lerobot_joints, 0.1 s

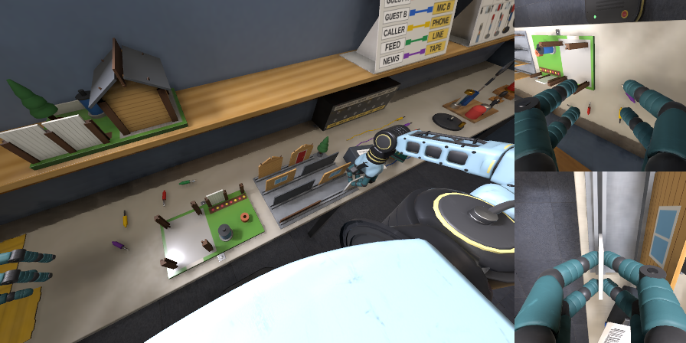R joints 81 109 -110 106 85 -62 -2, 273 -543 843, 0 0 -100, 100 0 0, 0, tips 19 -6 130, 19 8 131, -19 8 131, -19 -7 131. L joints 102 102 -103 114 117 -84 -80, 345 364 1002, 0 -50 -87, 0 87 -50, 49, tips 19 33 131, 19 -33 131, -19 -33 131, -19 33 131. Torso joints 721. Base. Head -26 54. Camera 117 -33 1411, 52 -26 -81, -44 -90 0
{"right_j1.pos": 81.1, "right_j2.pos": 108.6, "right_j3.pos": -110.0, "right_j4.pos": 105.6, "right_j5.pos": 84.7, "right_j6.pos": -62.0, "right_j7.pos": -2.0, "right_grip.pos": 0, "right_thumb_x.pos": 18.7, "right_thumb_y.pos": -6.3, "right_thumb_z.pos": 130.4, "right_index_x.pos": 18.6, "right_index_y.pos": 8.1, "right_index_z.pos": 130.5, "right_middle_x.pos": -18.6, "right_middle_y.pos": 7.6, "right_middle_z.pos": 131.1, "right_ring_x.pos": -18.6, "right_ring_y.pos": -6.9, "right_ring_z.pos": 130.8, "left_j1.pos": 101.7, "left_j2.pos": 102.2, "left_j3.pos": -102.9, "left_j4.pos": 113.9, "left_j5.pos": 116.6, "left_j6.pos": -83.8, "left_j7.pos": -79.8, "left_grip.pos": 44, "left_thumb_x.pos": 18.5, "left_thumb_y.pos": 33.0, "left_thumb_z.pos": 131.1, "left_index_x.pos": 18.6, "left_index_y.pos": -32.7, "left_index_z.pos": 131.2, "left_middle_x.pos": -18.6, "left_middle_y.pos": -32.6, "left_middle_z.pos": 131.0, "left_ring_x.pos": -18.6, "left_ring_y.pos": 32.7, "left_ring_z.pos": 131.1, "t1.pos": 721.1, "forward.pos": 0.0, "left.pos": 0.0, "turn_left.pos": 0.0, "pan.pos": -26.1, "tilt.pos": 54.4}

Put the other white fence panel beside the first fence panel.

{"right_j1.pos": 81.6, "right_j2.pos": 110.8, "right_j3.pos": -106.1, "right_j4.pos": 108.6, "right_j5.pos": 85.0, "right_j6.pos": -66.5, "right_j7.pos": -1.4, "right_grip.pos": 0, "right_thumb_x.pos": 18.7, "right_thumb_y.pos": 16.5, "right_thumb_z.pos": 116.4, "right_index_x.pos": 18.6, "right_index_y.pos": -23.2, "right_index_z.pos": 108.0, "right_middle_x.pos": -18.6, "right_middle_y.pos": -26.8, "right_middle_z.pos": 106.4, "right_ring_x.pos": -18.6, "right_ring_y.pos": 26.1, "right_ring_z.pos": 107.1, "left_j1.pos": 101.7, "left_j2.pos": 102.2, "left_j3.pos": -102.9, "left_j4.pos": 113.9, "left_j5.pos": 116.6, "left_j6.pos": -83.8, "left_j7.pos": -79.9, "left_grip.pos": 45, "left_thumb_x.pos": 18.4, "left_thumb_y.pos": 32.7, "left_thumb_z.pos": 131.1, "left_index_x.pos": 18.6, "left_index_y.pos": -32.6, "left_index_z.pos": 131.2, "left_middle_x.pos": -18.6, "left_middle_y.pos": -32.6, "left_middle_z.pos": 131.1, "left_ring_x.pos": -18.6, "left_ring_y.pos": 32.9, "left_ring_z.pos": 131.2, "t1.pos": 721.2, "forward.pos": 0.0, "left.pos": 0.1, "turn_left.pos": 0.0, "pan.pos": -26.1, "tilt.pos": 54.3}
